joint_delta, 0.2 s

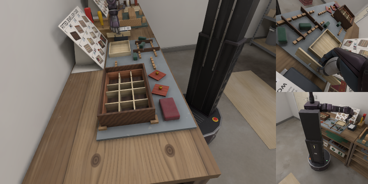R joints 43 78 -74 61 120 -57 -90, 347 -529 945, -17 -26 -95, 50 81 -31, 2, tips 12 32 105, 20 47 106, 5 46 106, -8 34 54, -18 33 48. Torso joints 827. Base. Camera 858 411 1319, -41 -61 -68, -79 61 -7

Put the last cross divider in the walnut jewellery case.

R542552523601455464587498t500506499i499498499m500497499r500500498l500501499 B500500500
